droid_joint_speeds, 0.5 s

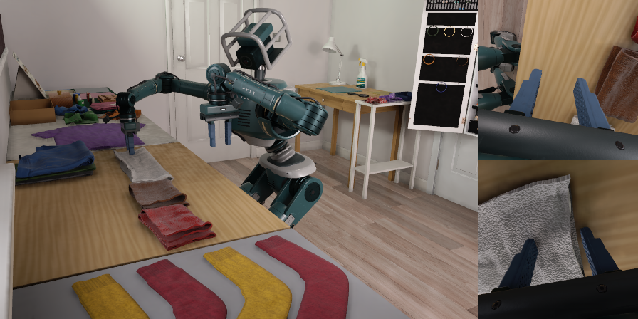R joints 103 47 -106 92 102 -81 48, 502 -236 825, 0 7 -100, -9 -99 -7, 54. L joints 116 70 -86 113 110 -113 -42, 360 327 980, -1 2 -100, 100 0 -1, 41. Torso joints 241. Base. Camera 928 1504 1337, -45 -84 -30, -88 47 1

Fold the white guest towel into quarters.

[-0.03, 0.00, -0.01, 0.02, -0.05, 0.04, 0.02, 0.51, 0.00, 0.00, 0.00, 0.00, 0.00, 0.00, 0.00, 0.63, 0.000, 0.000, 0.000, 0.000]
